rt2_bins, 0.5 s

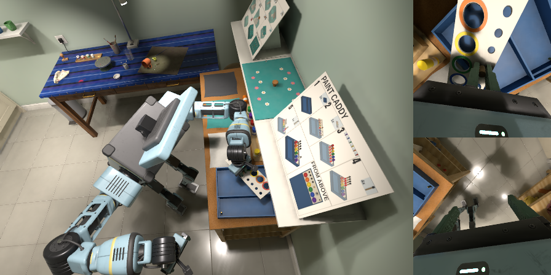R 469 -334 234, 0 0 -100, 0 -100 0, 110. L 536 129 115, 18 3 -98, -33 -94 -9, 14. Base. Camera 672 -261 1127, -35 41 -84, 87 48 -12

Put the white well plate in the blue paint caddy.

0 128 128 128 128 128 128 0 142 98 124 123 138 181 255 128 128 128
